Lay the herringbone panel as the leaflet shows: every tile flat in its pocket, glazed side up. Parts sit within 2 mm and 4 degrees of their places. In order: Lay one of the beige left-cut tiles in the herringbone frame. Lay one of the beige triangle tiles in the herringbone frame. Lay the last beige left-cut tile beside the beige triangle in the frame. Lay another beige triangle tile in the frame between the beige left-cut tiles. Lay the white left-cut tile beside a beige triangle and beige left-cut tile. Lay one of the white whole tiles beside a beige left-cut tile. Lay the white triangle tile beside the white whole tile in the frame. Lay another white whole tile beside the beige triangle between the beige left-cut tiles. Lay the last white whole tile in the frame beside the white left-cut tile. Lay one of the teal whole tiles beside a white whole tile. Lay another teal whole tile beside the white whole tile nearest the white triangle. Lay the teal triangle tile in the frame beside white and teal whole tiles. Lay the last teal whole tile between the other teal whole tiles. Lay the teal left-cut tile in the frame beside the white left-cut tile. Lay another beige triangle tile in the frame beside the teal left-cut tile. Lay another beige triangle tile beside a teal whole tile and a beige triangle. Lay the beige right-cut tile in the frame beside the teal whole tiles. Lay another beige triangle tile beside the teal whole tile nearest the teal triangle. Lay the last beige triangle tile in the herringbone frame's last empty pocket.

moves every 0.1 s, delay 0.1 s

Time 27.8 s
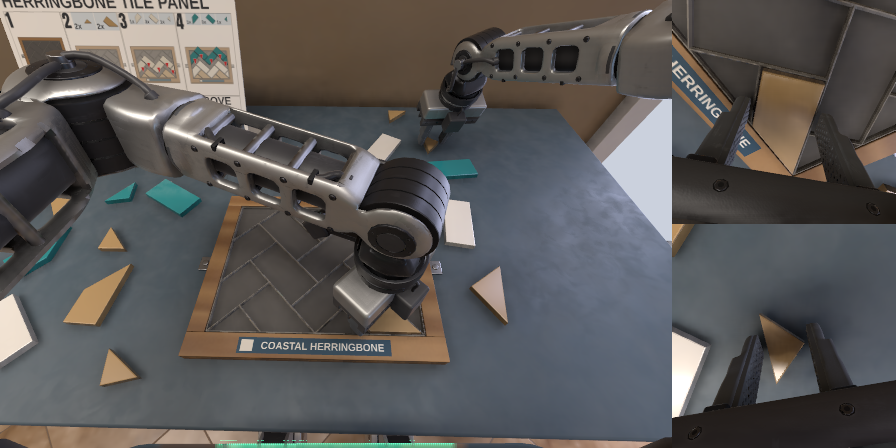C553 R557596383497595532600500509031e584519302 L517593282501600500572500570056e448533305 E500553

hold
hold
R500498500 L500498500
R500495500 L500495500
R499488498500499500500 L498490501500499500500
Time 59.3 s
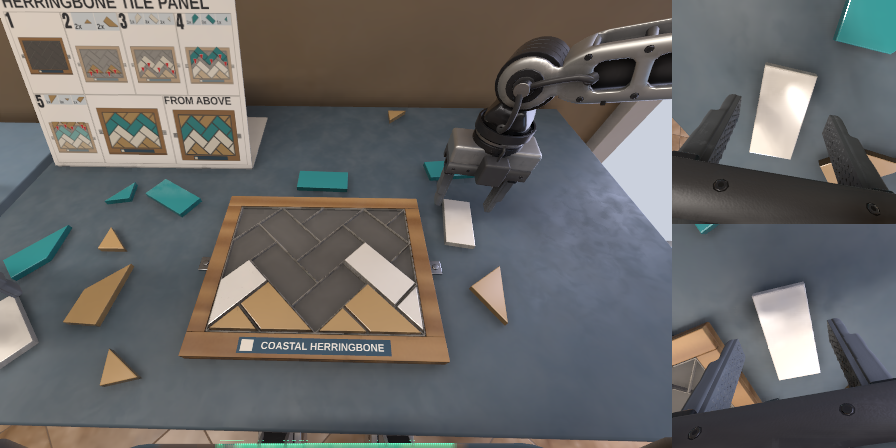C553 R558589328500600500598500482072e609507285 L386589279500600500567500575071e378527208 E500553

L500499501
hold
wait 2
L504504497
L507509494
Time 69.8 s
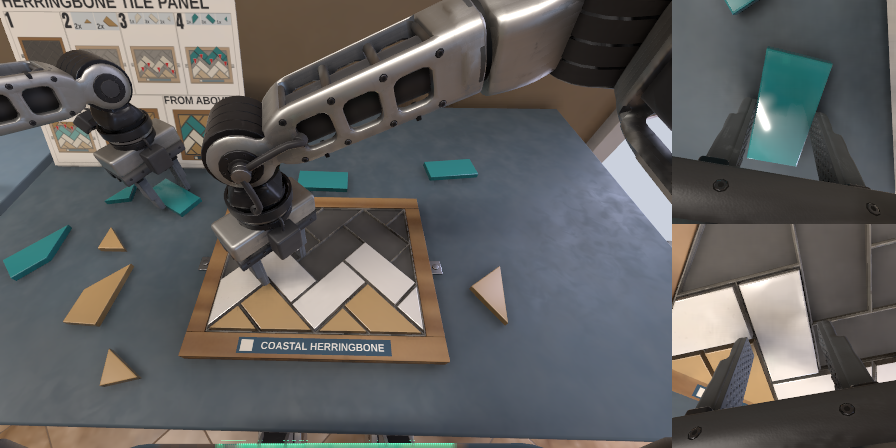C553 R484589299500600500572500570056e551511304 L425596339500600500552500585047e390528277 E500553

R526491520500491500500 L505479498500501500500
R538496530500487500500e538498500 L516476494500502500500
R547499537500484500500e546498497 L530480488500504500500
R552500541500482500500 L543488483500506500500
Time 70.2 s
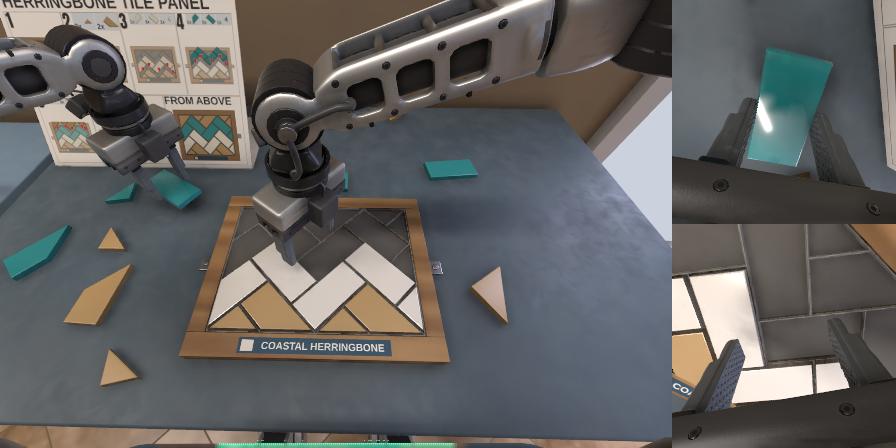C553 R496586308500600500561500580072e562509305 L430588337500600501554500584047e390525277 E500553

R553501543500482500500 L552495480499507500500e513496514
R553501543500482500500 L556498479500507500500e518495519
R553501542500481499500 L557499478500507499500e520498520
R553500542500481499500 L557500477500507499500e524501522
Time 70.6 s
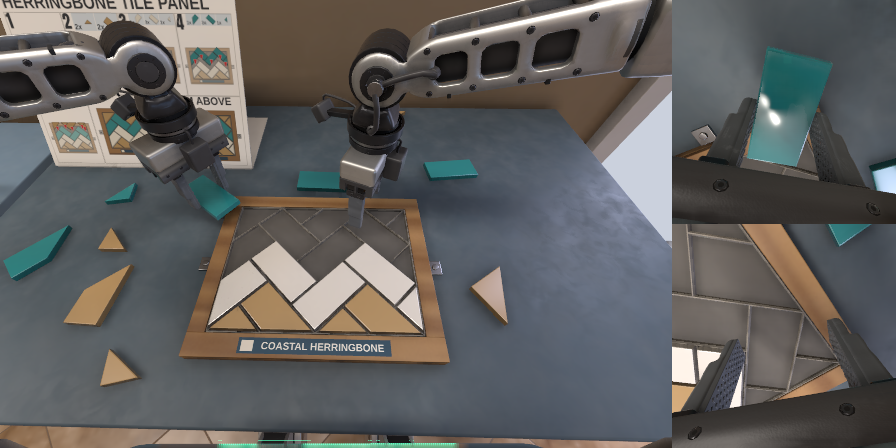C553 R518586327499600500538500593072e581510302 L452586329499600501562500579047e395523283 E500553

R553500542500481500500 L557500477500507499500e530499524
R553500542501481500500 L554502479500507500500
R553500542501481500500 L548505481499506500500
R549501540500483500500 L536506486500505499500
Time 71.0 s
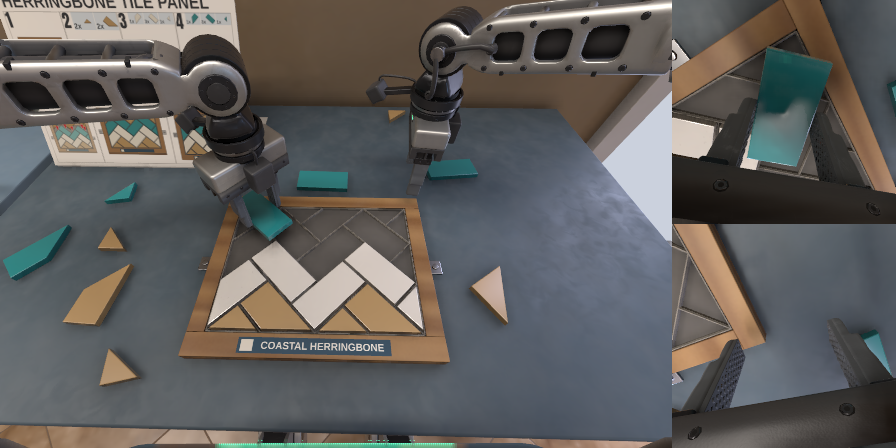C553 R541586345499600500511500599072e592514298 L475586320500600501570500572047e407523292 E500553

R544506535500485500500 L521506492500503499500
R533508526501488499500 L509503496
R519506516501492499500
R507504507
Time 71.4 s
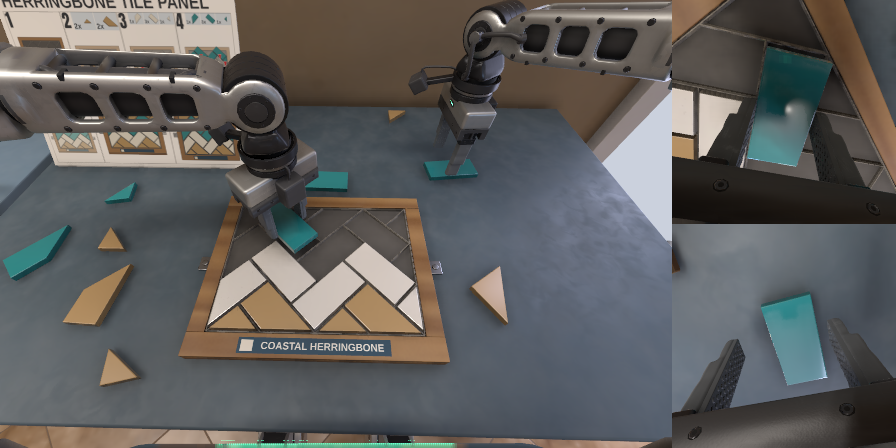C553 R557588358500600500492500600072e594518297 L484588316500600501572499569047e414525297 E500553

R502501502
L500500500
R500500500500500500500
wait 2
R504504501 L500503500
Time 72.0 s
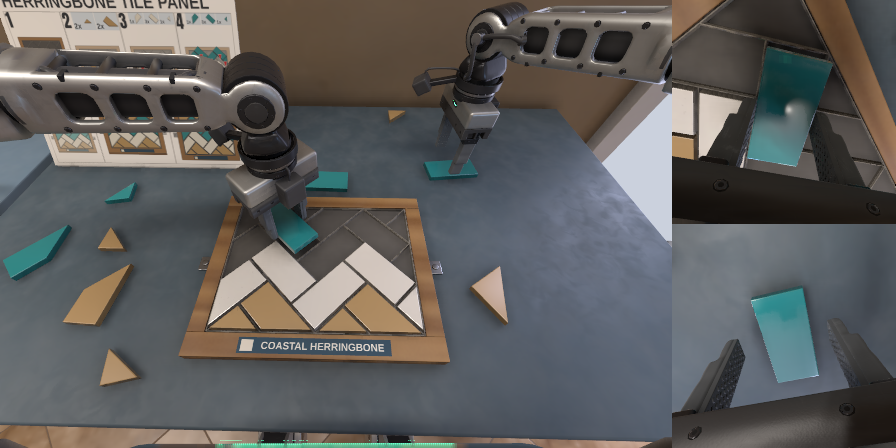C553 R558589359500600500490500599072e594519298 L484588316501600501572499569047e414525297 E500553

R508509501 L500506501
R510512501 L500507501500499500500
R509513501500499500500 L500506500
R506511501 L500504500
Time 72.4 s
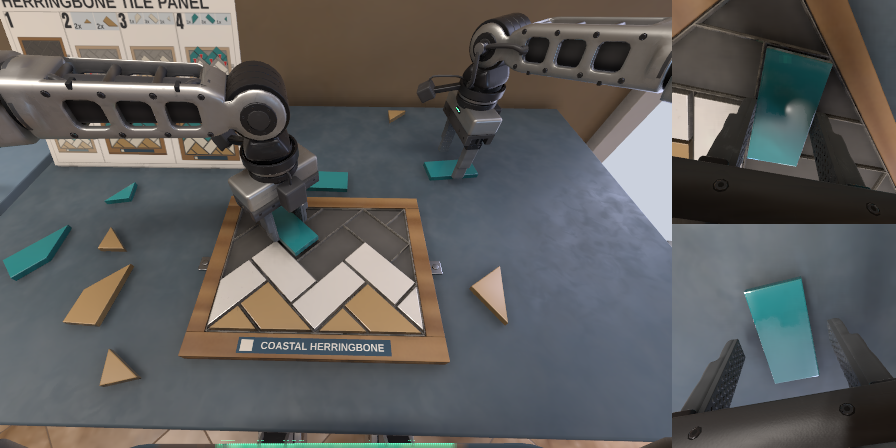C553 R562593360500600500490500599072e595521298 L484591317501600501571499570047e414526297 E500553

R503509501 L500503500
R501506500
R500504500
hold
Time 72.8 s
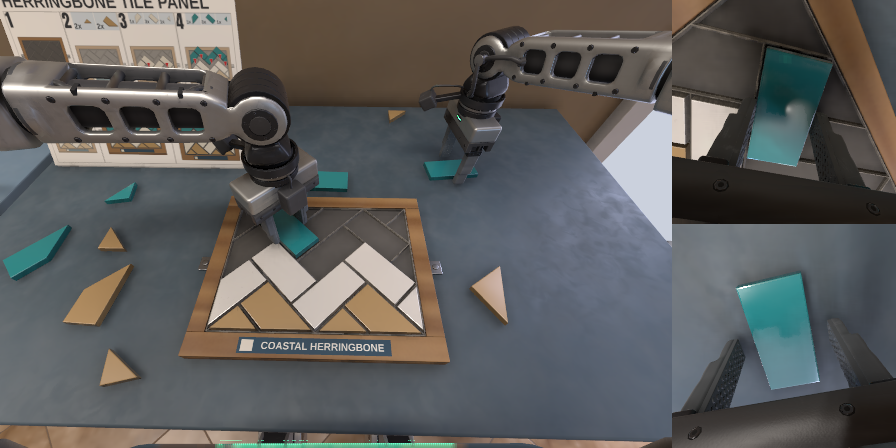C553 R563596360500600500489500599072e595523298 L484592317501600501571499570047e414527297 E500553

hold
hold
R500500500500500500460 L500500500500500500510
R500500500500500500460 L500500500500500500509
R500500500500500500460
